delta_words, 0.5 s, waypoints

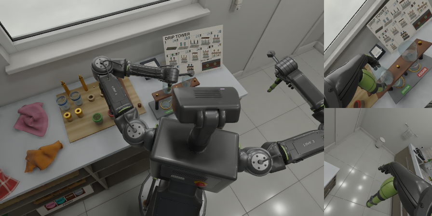R 603 807 628, -1 100 0, 93 1 37, 96, tips 15 -12 123, 21 106 124, 4 106 125, -13 107 122, -28 104 102. L 53 903 708, -1 100 -1, 19 -1 -98, 50, tips 17 -11 125, 24 -77 125, 7 -76 125, -10 -43 55, -22 -42 51. Base. Camera 1941, 2 85 52, 100 -3 0

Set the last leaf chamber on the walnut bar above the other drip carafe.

R right 0 L down 13 close 15t500477497i499511498m500511497r500501500l500500500 B500500500
